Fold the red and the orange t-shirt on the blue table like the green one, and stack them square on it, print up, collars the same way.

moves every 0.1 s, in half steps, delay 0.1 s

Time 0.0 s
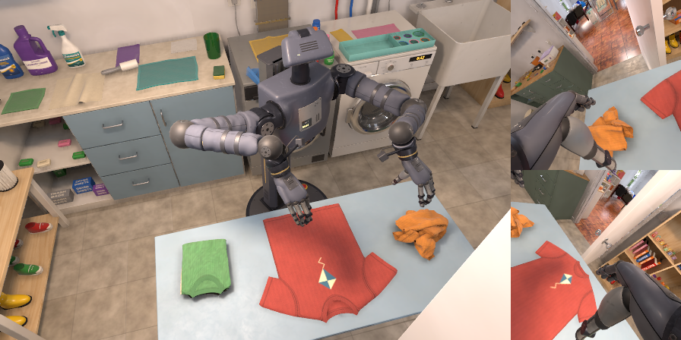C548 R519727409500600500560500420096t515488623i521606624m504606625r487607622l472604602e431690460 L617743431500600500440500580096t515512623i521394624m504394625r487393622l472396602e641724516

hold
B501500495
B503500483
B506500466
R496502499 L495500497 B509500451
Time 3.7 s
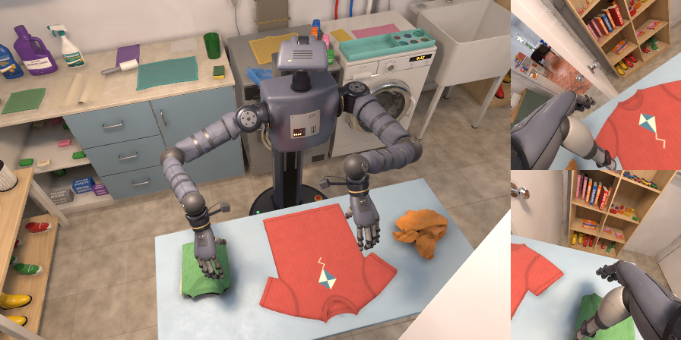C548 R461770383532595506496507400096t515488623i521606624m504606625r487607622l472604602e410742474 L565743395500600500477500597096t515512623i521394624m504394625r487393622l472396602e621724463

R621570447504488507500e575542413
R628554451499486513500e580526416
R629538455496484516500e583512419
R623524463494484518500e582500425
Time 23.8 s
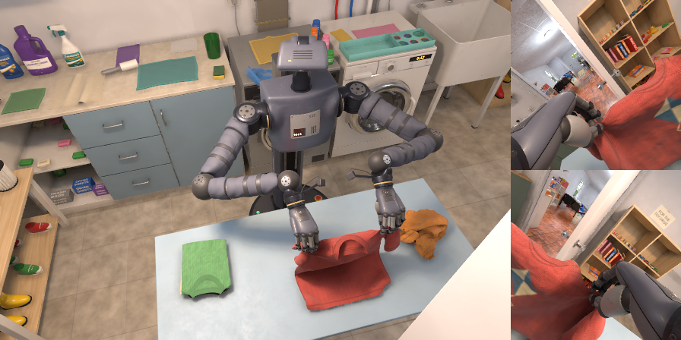C548 R530753389511593466529464411000t515544622i522556626m504555625r488549622l473551609e441738442 L591753402504593464489536593000t517456622i523443626m505445625r488450622l472448609e651737486

R491540537509496502500e479508514 L493542537509504502500
R491542537509494502500e479504514 L491542537509504502500
R491544539509494504500e481510515 L491542539508504500500e513508517
R491542539509494504500 L491542539510506499500
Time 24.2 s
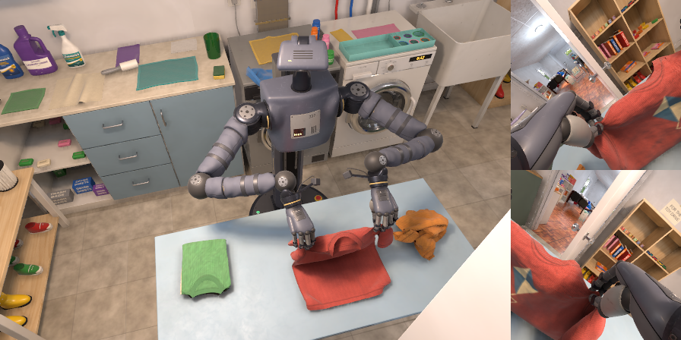C548 R528762397510595472532470410000t515544622i522556626m504555625r488549622l473551609e437740445 L589762411502595470492530595000t517456622i523443626m505445625r488450622l472448609e653741490

R491542539507496502500 L493542539511506501500
R491544539507496502500 L491542539509506502500
R492542541509494504500 L491542539508504500500
R491540539509494504500 L491542539510504499500
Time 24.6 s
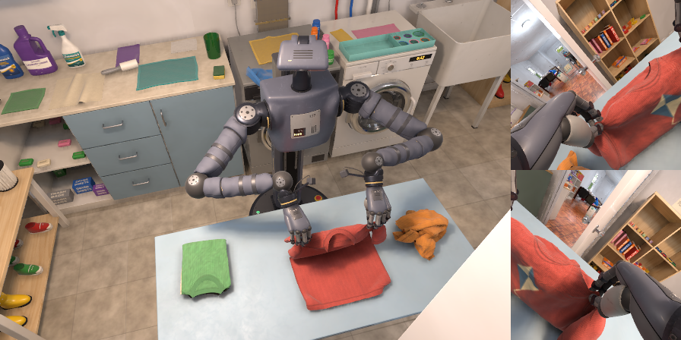C548 R526772406509597478536476410000t515544622i522556626m504555625r488549622l473551609e434743448 L587771419501597476496524597000t517456622i523443626m505445625r488450622l472448609e655743494

R491540539509496504500 L491542539510506499500
R491538539509496504500 L491538539508506500500
R491538539507494504500 L491536539508504500500
R493534539507494502500 L491536539508504500500
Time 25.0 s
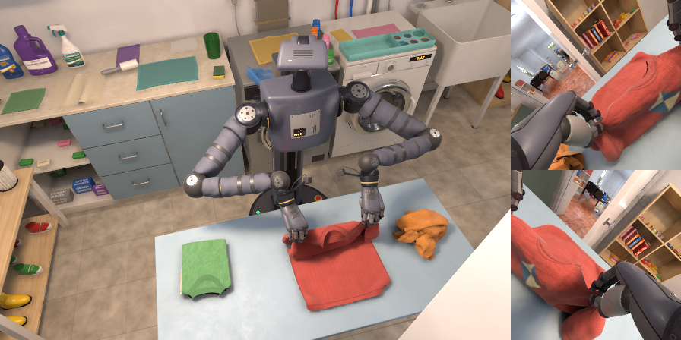C548 R524780415507599485540483410000t515544622i522556626m504555625r488549622l473551609e431746451 L585780428500598483499517598000t517456622i523443626m505445625r488450622l472448609e656747498

R493532537507496502500e490506511 L493534537508504500500
R493532537507496504500e489500507 L492530535508504500500
R492530535507496504500e490504509 L492528535508504500500
R492526535507496502500 L492526535506504500500
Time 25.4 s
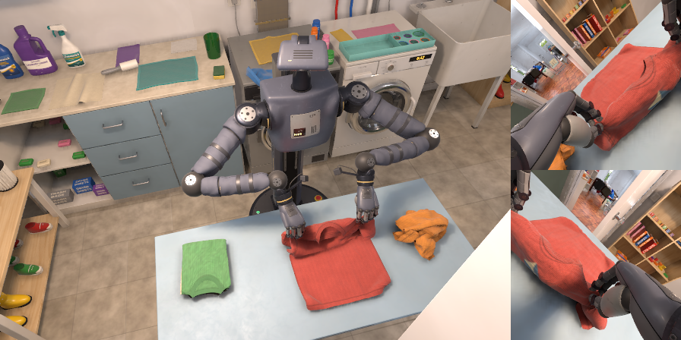C548 R523787423505599490544489411000t515544622i522556626m504555625r488549622l473551609e429747454 L583787436500599488502512599000t517456622i523443626m505445625r488450622l472448609e657749501

R492524533505496503500 L492524535506504500500
R492522533505496503500 L492522535506504499500e504504509
R492522533505496503500 L494522533506504499500e504502509
R494522533505498503500 L493522531504504501500e503506512
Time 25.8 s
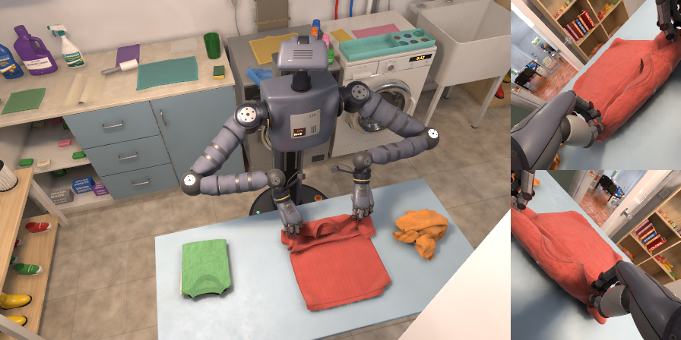C548 R521793431503600494546493412000t515544622i522556626m504555625r488549622l473551609e427749456 L581793444500600493505507600000t517456622i523443626m505445625r488450622l472448609e658751503

R494520533505498503500 L494522533504504501500e503508514
R494520533505496503500 L494520533506502499500
R493518531504496501500 L493518531506502499500
R493516531504496501500 L493516529504504499500
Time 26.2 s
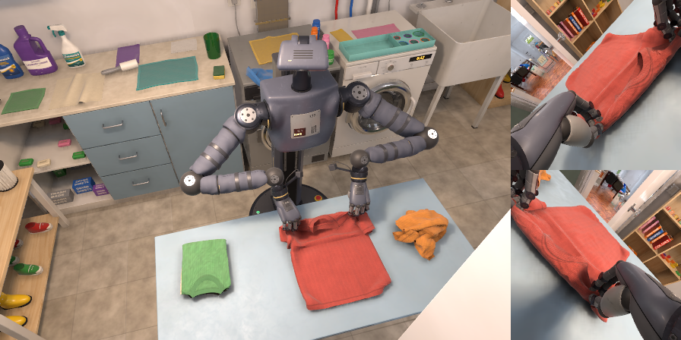C548 R520797438501600497548497413000t515544622i522556626m504555625r488549622l473551609e426751458 L580797451500600496507504600000t517456622i523443626m505445625r488450622l472448609e658753506

R493514531 L493516531504504499500
R495514530503498503500 L493514531504502501500
R494512526503498503500 L494512526504502501500
R496508517 L498506517
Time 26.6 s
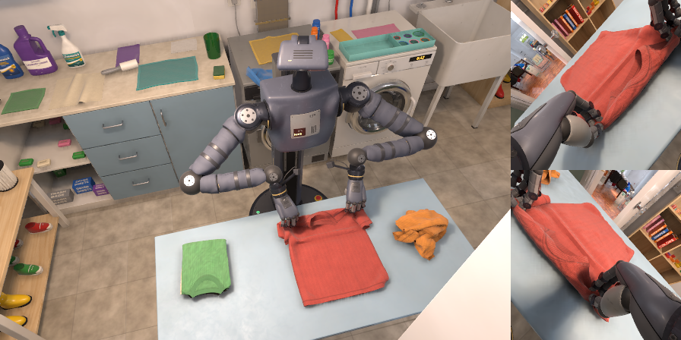C548 R518801445500600499550500414000t515544622i522556626m504555625r488549622l473551609e424753460 L578801458500600500510500600000t517456622i523443626m505445625r488450622l472448609e658755508

L500502506
hold
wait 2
R498498500502500500500t503522490i498483493m501492496r500501500 L500500502502500500500t502479490i497516493m500507497l500499500
R499500502504500501500t502510496i499491496m500497498r499505500l500504500 L499500504504500499500t500491496i497509496m499502498r499496500l500496500
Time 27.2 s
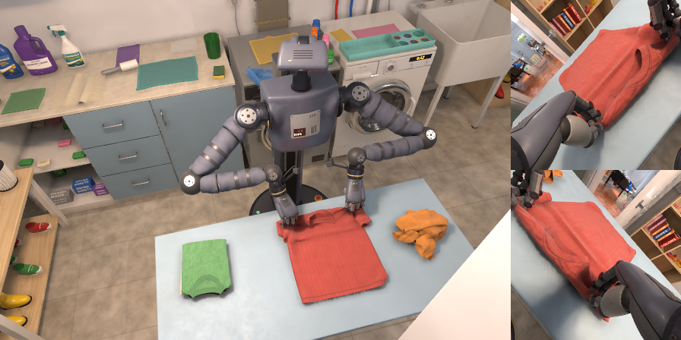C548 R518801446500600500550500414000t515544622i522556626m504555625r488549622l473551609e424753461 L578801459500600500510500600000t517456622i523443626m505445625r488450622l472448609e659755509

R497500503505500503500t500496501i500499499m500502500r499510500l501506500 L499500504506500499500t499504501i498501499m499498500r500493500l501494500
R497500503505500505500t500491502i500502499m500503500r500510500l500508500 L501500504506500499500t499511502i498497499m500495500r500491500l500492500
R497500505507500504500t500487502i500505499m500506500r500508500 L501500506506500499500t499514503i499496500m500494501r500492500l500494500
R498500507507500502500m500504500l499506500 L501498506506500500500t499511502i500495500l500494500
